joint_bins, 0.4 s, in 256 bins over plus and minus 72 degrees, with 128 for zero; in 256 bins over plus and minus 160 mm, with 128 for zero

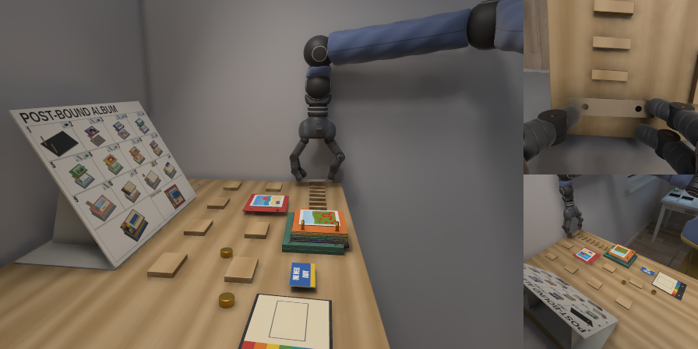R joints 120 67 -126 91 -82 11 90, 714 -660 38, 0 0 -100, 94 35 0, 68, tips 0 -46 174, 15 51 178, -15 38 173. Torso joints 594. Base. Camera 347 365 295, 46 -85 -23, -88 -48 -1

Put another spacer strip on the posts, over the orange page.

133 128 129 138 124 129 129 90 128 128 128 128 128 128 128 128 128 128 128 128 128
